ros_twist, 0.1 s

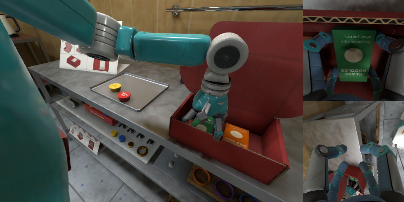R 373 -298 921, 45 24 -86, -71 68 -18, 36, tips 0 -24 123, 24 0 123, 0 25 123, -24 0 123. L 422 169 778, 1 0 -100, -88 48 -1, 90, tips 0 52 124, 50 0 123, 0 -50 123, -51 0 123. Base. Head 49 34. Camera 134 67 1055, 54 62 -57, 76 -65 0

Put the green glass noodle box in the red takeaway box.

right_twist: {linear: {x: 0.000, y: 0.000, z: 0.000}, angular: {x: 0.00, y: 0.00, z: 0.00}}
right_gripper: {position: 0.036}
right_thumb: {thumb_x: 0.000, thumb_y: 0.000, thumb_z: 0.000}
right_index: {index_x: 0.000, index_y: 0.000, index_z: 0.000}
right_middle: {middle_x: 0.000, middle_y: 0.000, middle_z: 0.000}
right_ring: {ring_x: 0.000, ring_y: 0.000, ring_z: 0.000}
left_twist: {linear: {x: 0.000, y: 0.000, z: 0.000}, angular: {x: 0.00, y: 0.00, z: 0.00}}
left_gripper: {position: 0.094}
left_thumb: {thumb_x: 0.000, thumb_y: -0.013, thumb_z: 0.001}
left_index: {index_x: 0.000, index_y: 0.000, index_z: 0.000}
left_middle: {middle_x: 0.000, middle_y: 0.000, middle_z: 0.000}
left_ring: {ring_x: 0.000, ring_y: 0.000, ring_z: 0.000}
cmd_vel: {linear: {x: 0.000, y: 0.000}, angular: {z: 0.00}}
head: {pan: 0.00, tilt: 0.00}
